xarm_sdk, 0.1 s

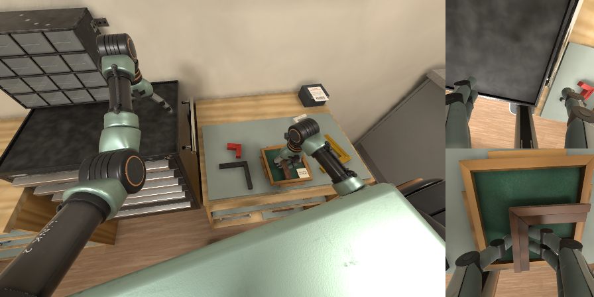R 379 -388 878, -1 -4 -100, -17 -98 4, 20, tips 0 -18 144, 12 19 146, -12 19 146. L 638 92 1082, 0 0 -100, 0 -100 0, 126, tips 0 75 145, 12 -74 147, -12 -74 147. Base. Camera 121 -23 1556, 52 -17 -84, -31 -95 0
right.set_servo_cartesian([379.1, -387.6, 877.6, 177.8, -0.1, -10.0])
right.set_gripper_position(135)
right.move_thumb(0.0, -18.1, 143.9)
right.move_index(11.5, 19.1, 145.8)
right.move_middle(-11.5, 19.1, 145.8)
left.set_servo_cartesian([638.3, 92.1, 1082.4, -179.9, 0.1, 0.0])
left.set_gripper_position(850)
left.move_thumb(0.0, 75.1, 145.4)
left.move_index(11.5, -74.1, 146.5)
left.move_middle(-11.5, -74.1, 146.5)
base.move(0.0, 0.0, 0.0)

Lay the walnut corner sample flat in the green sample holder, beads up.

right.set_servo_cartesian([380.1, -387.2, 874.8, 177.7, -0.1, -10.0])
right.set_gripper_position(38)
right.move_thumb(0.0, 1.7, 134.9)
right.move_index(11.5, 2.4, 139.8)
right.move_middle(-11.5, 2.4, 139.8)
left.set_servo_cartesian([638.4, 92.2, 1082.4, -179.9, 0.2, 0.0])
base.move(0.1, 0.0, 0.0)
